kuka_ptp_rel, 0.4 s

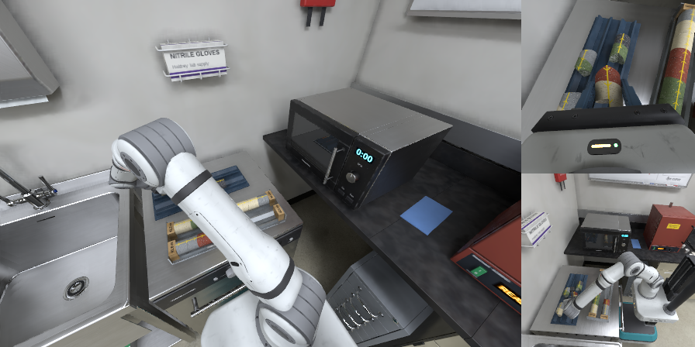R joints -30 41 90 -48 68 -54, 630 147 113, 23 -66 -71, -94 -33 0, 47. Torso joints 486. Base. Camera -2 111 673, 65 -35 -67, -47 -88 0

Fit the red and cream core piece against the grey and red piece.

PTP_REL {A1 1.84, A2 -11.33, A3 16.11, A4 -8.93, A5 -21.24, A6 -12.59}
GRIP(36.9)
